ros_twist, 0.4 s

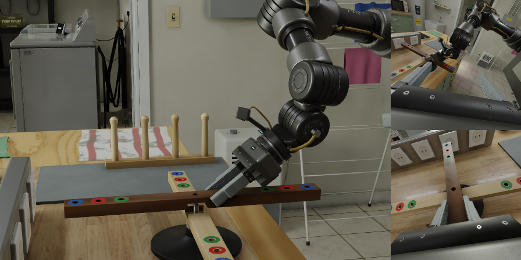R 652 -60 1011, 78 -10 -62, -13 -99 0, 36. L 423 188 1199, 23 -94 -24, -97 -25 4, 110. Camera 1012 909 1389, -30 -92 -24, -95 31 0

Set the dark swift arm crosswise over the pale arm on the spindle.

right_twist: {linear: {x: -0.001, y: 0.001, z: -0.017}, angular: {x: 0.00, y: 0.00, z: 0.00}}
right_gripper: {position: 0.000}
left_twist: {linear: {x: 0.000, y: 0.000, z: 0.000}, angular: {x: 0.00, y: 0.00, z: 0.00}}
left_gripper: {position: 0.110}
